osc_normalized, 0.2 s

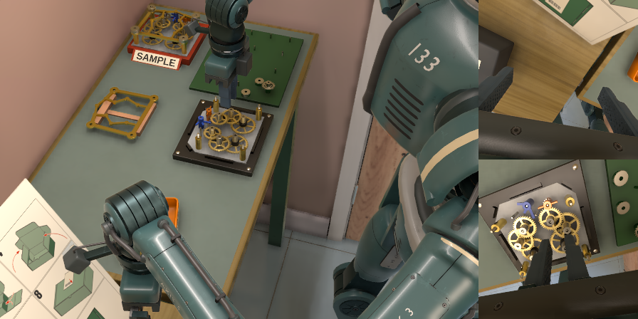R 366 -291 91, -2 1 -100, -36 -93 0, 18. L 456 205 137, 0 0 -100, 0 -100 0, 110. Base. Camera 331 665 940, 1 -68 -73, -100 -3 1

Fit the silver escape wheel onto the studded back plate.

[-0.154, -0.220, 0.020, 0.009, -0.003, 0.094, 0.67, 0.000, 0.000, 0.000, 0.000, 0.000, 0.000, -1.00, 0.000, 0.000, 0.000]
